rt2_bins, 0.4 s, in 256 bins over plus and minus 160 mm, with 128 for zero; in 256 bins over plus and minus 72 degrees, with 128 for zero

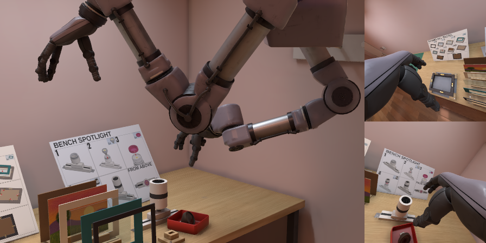R 297 -312 249, 39 -15 -91, 52 -78 35, 80, tips 15 -1 124, 25 94 125, 5 94 125, -11 40 66, -27 37 59. L 510 93 533, 0 0 -100, -100 0 0, 96, tips 15 12 123, 26 -105 124, 5 -106 125, -16 -106 122, -40 -102 103. Base. Camera 119 1152 632, 12 -97 -19, -99 -13 -1

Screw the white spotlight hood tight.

0 127 129 128 128 128 129 42 128 128 128 128 128 128 128 128 128 128 128 128 128 128 128 128 128 128 128 128 128 0 128 128 128 128 128 128 128 128 128 128 128 128 128 128 128 128 128 128
